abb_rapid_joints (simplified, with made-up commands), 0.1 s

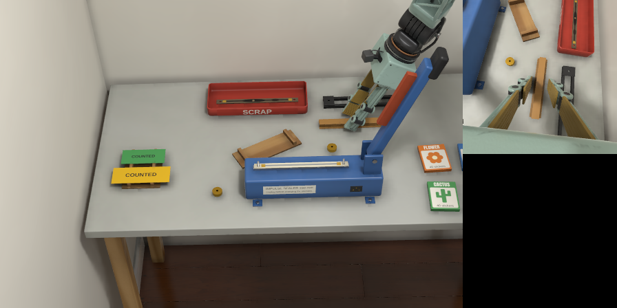R joints 80 54 101 53 33 53, 320 -782 33, 44 0 -90, 0 -100 0, 46. Torso joints 165. Base. Camera 553 740 1486, 5 -69 -72, -100 -1 -5
MoveAbsJ [79.7,53.7,100.5,53.5,32.6,52.5], v10, fine, tool0;
g_MoveTo 46.3;
Set_torso [165.3];
Set_base [0.0,0.0,0.0];

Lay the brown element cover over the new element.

MoveAbsJ [79.7,53.8,100.5,53.4,32.6,52.5], v10, fine, tool0;
g_MoveTo 17.3;
Set_base [-0.2,-0.1,0.0];
